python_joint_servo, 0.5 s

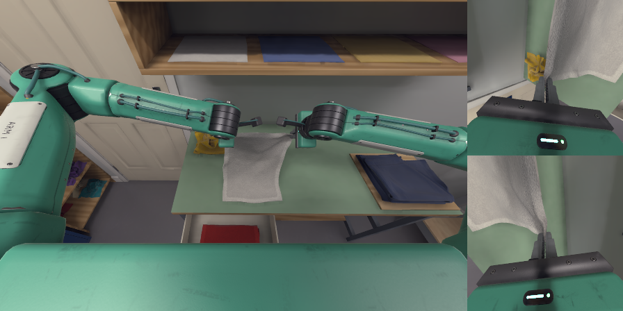R joints 82 57 -86 131 49 -81 -14, 553 -227 1109, 60 0 -80, 80 0 60, 4. L joints 96 23 -101 119 54 -86 11, 556 21 1108, 60 0 -80, -80 0 -60, 4. Torso joints 743. Base. Head 0 52. Camera 131 -1 1526, 61 0 -79, 0 -100 0
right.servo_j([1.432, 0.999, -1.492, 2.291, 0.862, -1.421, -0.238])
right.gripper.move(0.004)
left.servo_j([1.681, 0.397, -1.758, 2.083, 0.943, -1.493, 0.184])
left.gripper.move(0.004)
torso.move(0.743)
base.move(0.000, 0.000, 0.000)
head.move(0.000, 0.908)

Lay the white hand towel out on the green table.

right.servo_j([1.349, 0.919, -1.526, 2.066, 0.777, -1.281, -0.311])
right.gripper.move(0.000)
left.servo_j([1.591, 0.379, -1.806, 1.875, 0.860, -1.350, 0.078])
left.gripper.move(0.000)
